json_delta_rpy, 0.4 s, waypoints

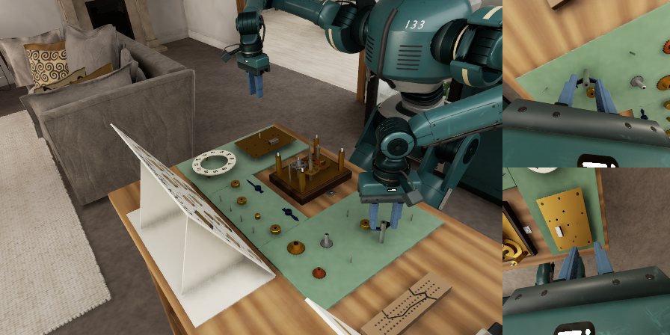R 389 -284 169, -1 0 -100, 0 -100 0, 28. L 462 283 58, 0 0 -100, 79 -61 0, 32. Base. Camera 976 634 621, -42 -72 -56, -82 56 -10

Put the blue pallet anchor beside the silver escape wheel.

{"right": {"position": {"x": 0.1, "y": 0.0, "z": 0.0}}, "left": {"position": {"x": 0.0, "y": 0.1, "z": 0.2}, "rotation": {"roll": -0.2, "pitch": 0.1, "yaw": 0.0}, "grip": 0.00}, "base": {"forward": -0.2, "left": 0.2, "turn_left": 0.0}}
